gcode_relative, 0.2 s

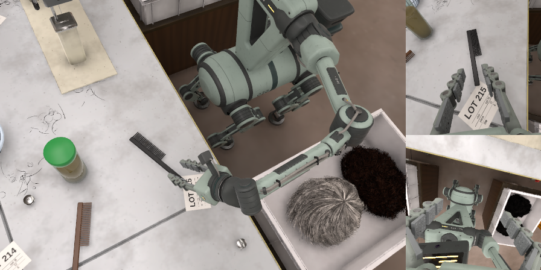R 401 -74 1126, 0 0 -100, 0 -100 0, 116. L 633 394 823, 27 -65 -71, -92 -39 0, 38. Camera 803 621 1676, -29 -31 -90, -87 48 11

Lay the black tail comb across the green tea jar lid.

T2 G91 G1 X-0.2 Y0.7 Z-22.5
